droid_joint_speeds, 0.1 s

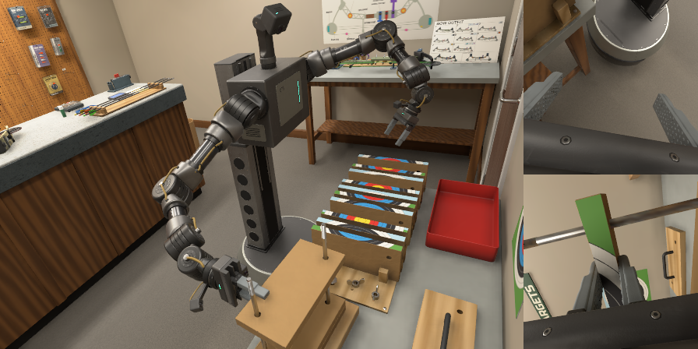R joints 147 120 -138 76 -11 25 -28, 451 -800 210, 100 -9 0, 0 0 -100, 20. L joints 112 23 -143 88 -38 53 -166, 500 216 125, -44 -30 -85, -57 82 0, 110. Torso joints 643. Base. Camera 761 -1162 785, -51 70 -50, 85 51 -14

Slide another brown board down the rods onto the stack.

[0.59, 0.21, -0.50, -0.57, -0.19, 0.35, -0.50, 1.00, -0.01, 0.00, 0.00, 0.00, 0.00, 0.00, 0.00, 0.00, 0.004, 0.000, 0.000, 0.00]
